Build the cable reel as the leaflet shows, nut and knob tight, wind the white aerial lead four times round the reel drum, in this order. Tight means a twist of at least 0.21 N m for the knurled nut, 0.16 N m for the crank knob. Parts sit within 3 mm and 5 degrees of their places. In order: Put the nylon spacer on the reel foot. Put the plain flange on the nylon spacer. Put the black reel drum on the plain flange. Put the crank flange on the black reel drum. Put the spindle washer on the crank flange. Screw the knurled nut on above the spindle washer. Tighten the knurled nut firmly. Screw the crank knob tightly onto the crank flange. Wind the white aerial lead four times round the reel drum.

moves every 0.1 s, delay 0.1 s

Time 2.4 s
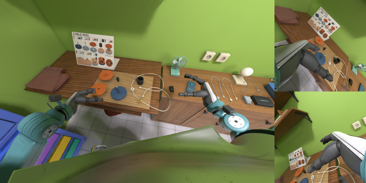C556 R556589320414517548546485588096t515488623i521606624m504606625e595588204 L448598312578539549561464430096t515512623i521394624m504394625e396599210

hold
B502503495
B508511483
B516522467
B524532452
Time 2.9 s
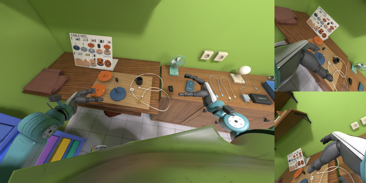C556 R556589320414517548546485588096t515488623i521606624m504606625e596588205 L447598312578539549562464430096t515512623i521394624m504394625e397599208

B529538441
B532541434
B533542433
B531540436
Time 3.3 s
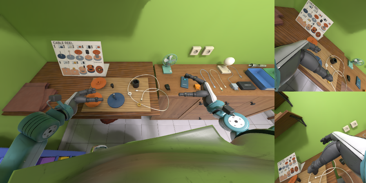C556 R557589320414517548546485588096t515488623i521606624m504606625e598588206 L448598312578539549561464430096t515512623i521394624m504394625e399599206

B527535444
B521528456
B514518472
B506507488
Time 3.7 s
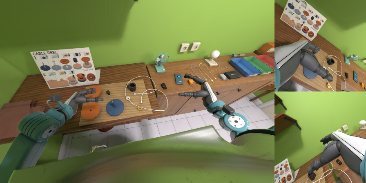C556 R557589319414517548546485588096t515488623i521606624m504606625e597588204 L448598312578538549561464430096t515512623i521394624m504394625e398599208

hold
hold
hold
hold
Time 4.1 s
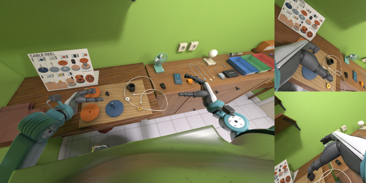C556 R556589320414517548546485588096t515488623i521606624m504606625e595588204 L447598312578539549561464430096t515512623i521394624m504394625e396599210

hold
hold
hold
R500505500e495507500 L500505500e509510498
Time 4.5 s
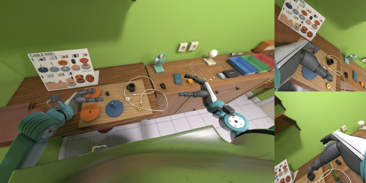C556 R556589320414517548546485588096t515488623i521606624m504606625e595588204 L448598312578539549561464430096t515512623i521394624m504394625e396599210

R500513500e490517499 L500513500e519524497
R500521500e487525499 L500521500e524533497
R500525501e486528500 L500525501e533538496
R500526501e485528500 L500528502e547541496
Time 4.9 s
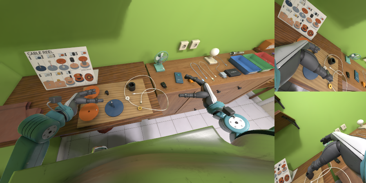C556 R557590318414517548546485588096t515488623i521606624m504606625e592589202 L448599311578539549561464430096t515512623i521394624m504394625e403601207

R500524500e487525500 L500528502499500500500e535535499
R500519499e491522499 L500523501e513526502
R500511499e495518500 L499514501499500500500e500519505
Re497510500
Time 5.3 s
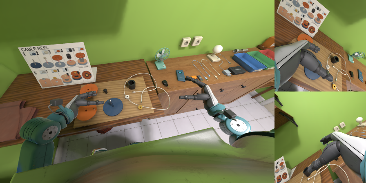C556 R557590316414517548546485588096t515488623i521606624m504606625e587591200 L448600309578539548561463430096t515512623i521394624m504394625e416607204

hold
hold
hold
hold
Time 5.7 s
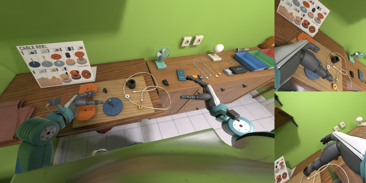C556 R557589316414517548546485588096t515488623i521606624m504606625e586592200 L448599309579539548561463430096t515512623i521394624m504394625e416608205

Rm500499500
Ri498500500m500488501
Ri496500500m500457488
Ri495500500m501442464
Rm502457455
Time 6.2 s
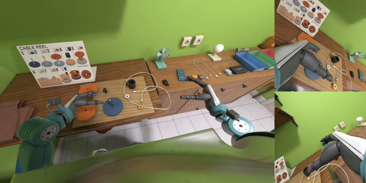C556 R557589316414517548546485588094t515488623i519605624m504588625e586592200 L448599309579539548561463430096t515512623i521394624m504394625e416608205

Ri498500500m502481466
hold
Rm500498493
Rm500499495
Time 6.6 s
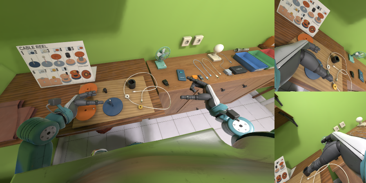C556 R557589316414517548546485588072t515488623i516605624m506544579e586592200 L448599309579539548561463430096t515512623i521394624m504394625e416608205

R495503502500498499500t500505501i500495501 L496502501500500501500
R486509505499495496500t500510501i500490501 L488505502501501504500
R475515509499491492500t500512501i500488501 L478509503503502508500
R466521512498488489500t500513500i500487500 L468513505504503512500
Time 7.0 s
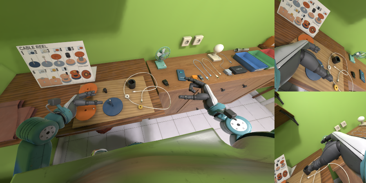C556 R555590316413519545543484589064t515493624i516599625m506543574e588592202 L446600309578541548562465430096t515512623i521394624m504394625e414607204

R460525514498486487500t500512500i500487500 L461516506504504515500
R458527515498485487500t500513500i500487500 L459517507504504516500
R457527515498484487500t500504500i500497500e499519542 L459516507504503515500
R457527515497484486500t500513499i500488499m500500498 L460516506504503515500
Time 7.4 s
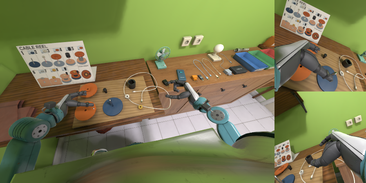C556 R538601322410535527521481596040t515508624i516583625m506543574e593598216 L431607311571553546563482425096t515512623i521394624m504394625e403601201

R457527515497485486500t500503500i500496500m500501500 L465514505504503513500
R457527515498485486500t500503500 L474511504503502510500
R457527515498484486500t500505500i500494500m500500501 L483507503502501507500
R456526515498484486500t501516497i501484497m500500497
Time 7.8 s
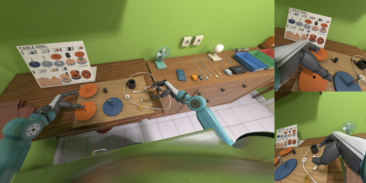C556 R520614327416553506495483598030t515515624i516576625m506544574e590605235 L416613314562563547562498421096t515512623i521394624m504394625e395595200

R455525515498485487500t499500500i500502500m500499500 L498501500
R455525515498485487500t499495501i499508501m500500501
R454525515498485487500
R454525515498485487500t500496500e463498547
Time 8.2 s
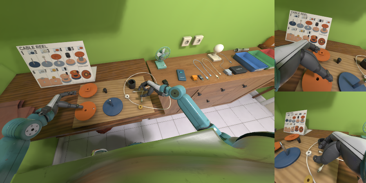C556 R502625333429569485470489595024t515520624i516574625m506543574e582608257 L414614314560564547561500421096t515512623i521394624m504394625e394595200

R459522513498486488500e463495541
R468516510499489490500
R479510506499493494500
hold
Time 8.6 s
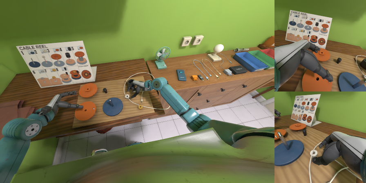C556 R486635338446579471451499587029t515516624i515577626m506544574e568606274 L414614314560564547562500421096t515512623i521394624m504394625e394595200

R498501501500500499500
R500500500
hold
hold
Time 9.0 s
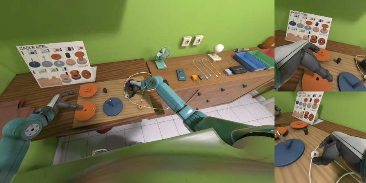C556 R483636339449580469449500586030t515516624i515577626m506544574e565605276 L414614314560564547561500421096t515512623i521394624m504394625e394595200

hold
hold
R500507500
R500513499500500501500
R497512497
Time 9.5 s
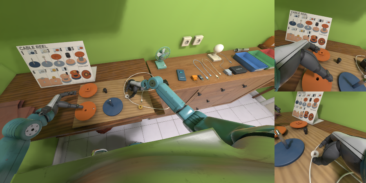C556 R483638339448580469449500586030t515516624i515577626m506544574e565605276 L414614314560564547561500421096t515512623i521394624m504394625e394595200

R493508496
R490504494
R489503494e498500499
R492501495e500499501
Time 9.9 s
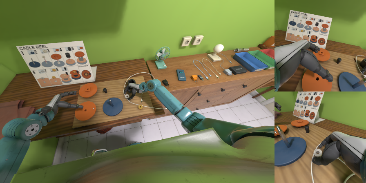C556 R480641337448580469449500586030t515516624i515577626m506544574e563606275 L414614314560564547561500421096t515512623i521394624m504394625e394595200

hold
R502500501
R505499503
R505499503
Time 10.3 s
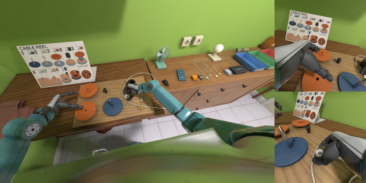C556 R479641336448580469449500586030t515516624i515577626m506544574e563606275 L414614314560564547561500421096t515512623i521394624m504394625e394595200

hold
hold
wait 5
R500501501
R500503501500500499500
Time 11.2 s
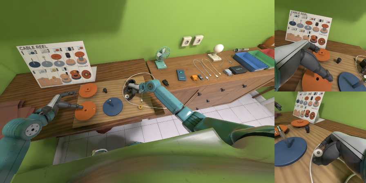C556 R480641337448580469449500586030t515516624i515577626m506544574e564606275 L414614314560564547561500421096t515512623i521394624m504394625e394595200

R500504500
R500505500
R500505500
R500500500
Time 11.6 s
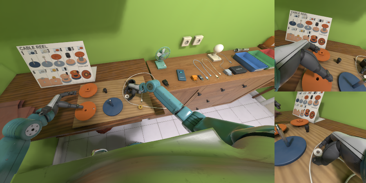C556 R480642337448580469449500586030t515516624i515577625m506544574e564606276 L414614314560564547561500421096t515512623i521394624m504394625e394595200

hold
hold
R500500499
hold
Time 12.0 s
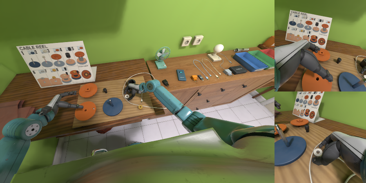C556 R480642337449580469449500586030t515516624i515577625m506544574e564606276 L414614314560564547561500421096t515512623i521394624m504394625e394595200

hold
Rt500504501i500496500
Rt500505501i500495500
Rt500505500i500494500
Rt500506500i500494500
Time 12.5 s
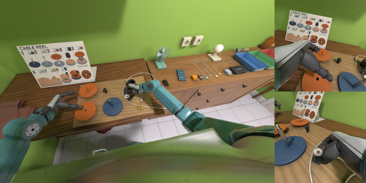C556 R481642337449580469449500586026t515518625i515574626m506544574e564606276 L414614314560564547561500421096t515512623i521394624m504394625e394595200

Rt500506500i500494500
Ri500494500
Rt499505500i500494500
Rt499506500i500494500
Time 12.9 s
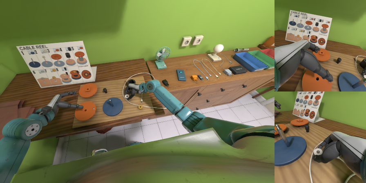C556 R480642337449580469449500586017t516524625i515567626m506544574e564606276 L414614314560564547561500421096t515512623i521394624m504394625e394595200

Rt499503499i500497499
Rt500507498i501493498m500500499
Rt501511497i502490497m500500497
Rt500508498i501493498
R500497500t500507498m500500497
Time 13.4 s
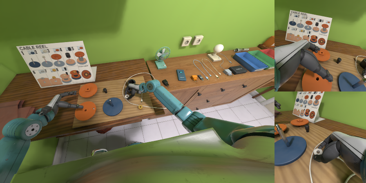C556 R480642337449580469449500586014t516525625i516565626m506544573e564606276 L414614314560564547561500421096t515512623i521394624m504394625e394595200

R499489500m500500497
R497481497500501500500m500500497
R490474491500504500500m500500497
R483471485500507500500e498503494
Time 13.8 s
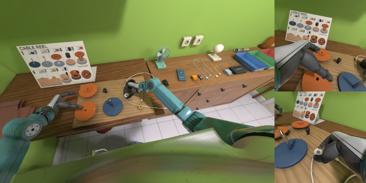C556 R480637336448580470450500587015t515525624i515565625m506544569e564606276 L414614314560564547561500421096t515512623i521394624m504394625e394595200

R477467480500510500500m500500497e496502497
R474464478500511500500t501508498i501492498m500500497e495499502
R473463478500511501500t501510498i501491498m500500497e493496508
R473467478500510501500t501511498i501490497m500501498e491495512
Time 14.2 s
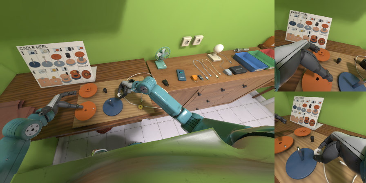C556 R469622328445580478463500593015t516525624i515565625m506544565e562606274 L414614314560564547561500421096t515512623i521394624m504394625e394595200

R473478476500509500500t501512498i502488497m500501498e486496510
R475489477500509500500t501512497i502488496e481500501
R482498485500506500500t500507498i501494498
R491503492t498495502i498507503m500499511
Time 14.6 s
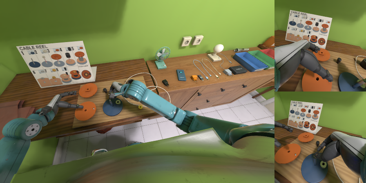C556 R459614319442580486476499597000t517537622i517553622m507545563e557605277 L414614314560564547561500421096t515512623i521394624m504394625e394595200

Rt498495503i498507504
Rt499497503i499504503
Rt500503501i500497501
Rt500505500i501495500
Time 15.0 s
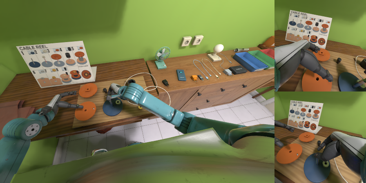C556 R457615318442580486476500597003t515534625i516559626m507544574e555606276 L414614314560564547561500421096t515512623i521394624m504394625e394595200

Rt500506500i501494500
Rt500505500i501494500
R504504502500500501500t500494500i499506500
R512513507499499505500t500487500i498514500
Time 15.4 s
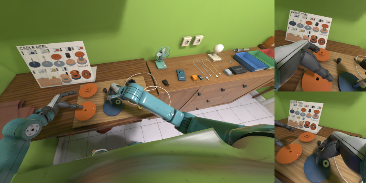C556 R457615318442580486476500597000t515540625i517553626m507544574e555606276 L414614314560564547561500421096t515512623i521394624m504394625e394595200

R521525511497498509500t500482500i498520500
R527535514496498512500t500482500i499518500
R527538514496498512500
R522532512497499511500
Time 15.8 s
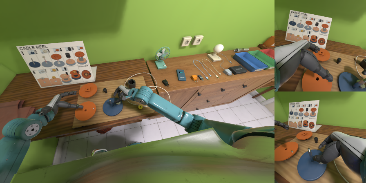C556 R466626323432571481474500596024t515520625i515574626m507544574e566607273 L414614314560564547561500421096t515512623i521394624m504394625e394595200

R514521508498499507500
R506510504500500503500
R502503501500500501500
R500500500
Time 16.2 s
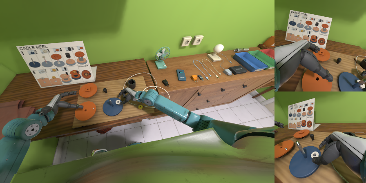C556 R471634325426564479473500596030t515516625i515577626m507544574e574605272 L414614314560564547561500421096t515512623i521394624m504394625e394595200

hold
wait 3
R499501499
R498502499
R497503499
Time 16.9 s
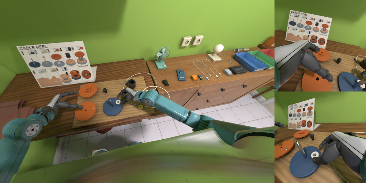C556 R471634325426564479473500596030t515516625i515577626m507544574e574605272 L414614314560564547561500421096t515512623i521394624m504394625e394595200

R496504499
R496504499
R496504499
R496504499
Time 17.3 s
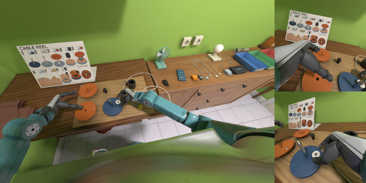C556 R469635325426564479473500596030t515516625i515577626m507544574e573606272 L414614314560564547561500421096t515512623i521394624m504394625e394595200

R496504498
R497503498
R497503499
R496504499
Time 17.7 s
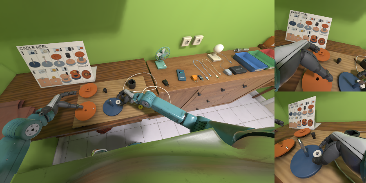C556 R468637324426564479473500596030t515516625i515577626m507544574e571606271 L414614314560564547561500421096t515512623i521394624m504394625e394595200

R496504499501500500500
R497504499
R498505500
R499505500
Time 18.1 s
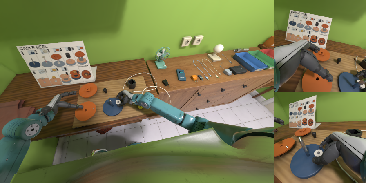C556 R466638324426564479473499596030t515516625i515577626m507544574e570607271 L414614314560564547561500421096t515512623i521394624m504394625e394595200

R500505500
R500504500
R500500500
Ri500500499
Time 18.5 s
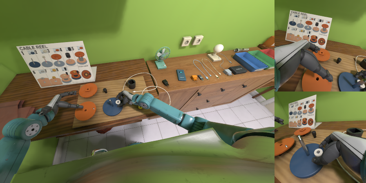C556 R466640324426564479472499596030t516516625i515577626m507544574e569607271 L414614314560564547561500421096t515512623i521394624m504394625e394595200

Ri500500499
Rt499501500
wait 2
Rt499504500i500498501
Rt500506500i500496501
Ri500495500
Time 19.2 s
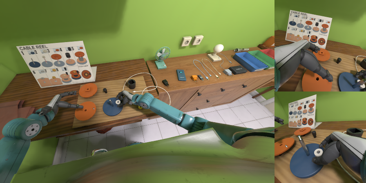C556 R466640324426564479473500596029t515516625i515577625m507544574e569607271 L414614314560564547561500421096t515512623i521394624m504394625e394595200

Rt500505500i500493500
Rt499505500i500494500
Rt499505500i500494500
Rt499505500i500493500
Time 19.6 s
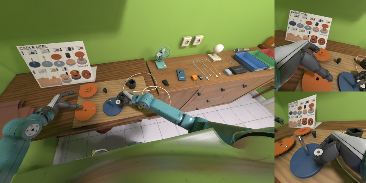C556 R466640324426564479473500596020t516522625i515570626m507544574e569607271 L414614314560564547561500421096t515512623i521394624m504394625e394595200

Rt499506500i500494500
Rt499503499i500497499
Rt500509498i501493498m500500499
Rt501513496i502489496m500500497
